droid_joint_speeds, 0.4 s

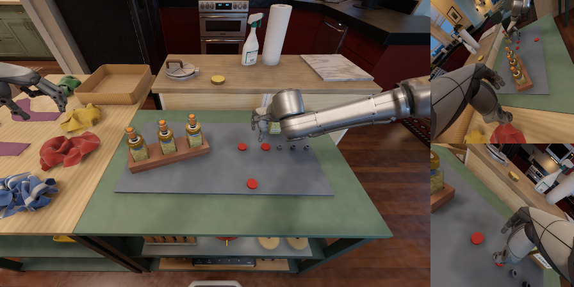R joints 89 59 -109 114 39 -45 91, 672 -167 107, 0 0 -100, 98 20 0, 34, tips 13 16 134, 16 85 136, 7 47 80, -11 43 72. L joints 38 96 -22 101 124 -73 -38, 545 481 305, 0 0 -100, -54 84 0, 67, tips 12 -9 134, 25 -93 136, 7 -93 135, -11 -43 71. Torso joints 680. Base. Head 0 46. Camera 136 2 599, 69 0 -72, 0 -100 0

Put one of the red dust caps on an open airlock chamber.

[-0.26, 0.12, 0.01, -0.17, -0.19, 0.23, -0.09, 0.67, 0.000, 0.000, 0.000, 0.000, 0.000, 0.000, 0.000, 0.000, 0.000, 0.000, 0.000, 0.000, 0.00, 0.00, 0.00, 0.00, 0.00, 0.00, 0.00, 0.35, 0.000, 0.000, 0.000, 0.000, 0.000, 0.000, 0.000, 0.000, 0.000, 0.000, 0.000, 0.000, 0.000, 0.000, 0.000, 0.000, 0.00, 0.00]
